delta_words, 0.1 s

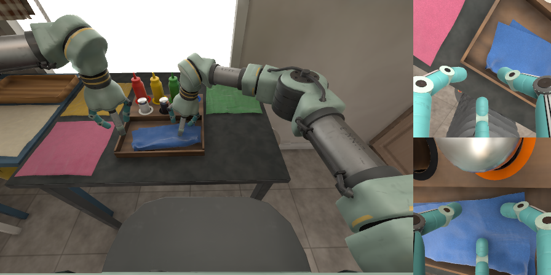R -98 481 461, -26 97 1, 82 23 -52, 58, tips 0 -38 147, 31 17 146, -33 19 147. L -270 376 364, -9 100 2, 43 2 90, 46, tips 0 31 147, 27 -16 147, -27 -16 147. Base. Head 0 50. Camera 511, 0 77 64, 100 0 0

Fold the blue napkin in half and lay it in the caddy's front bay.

R right 8 down 3 near 5 tipaway 0 open 4t500500500i504505502m500500500 L right 0 close 1t500500500i500500500m500500500 B500500500
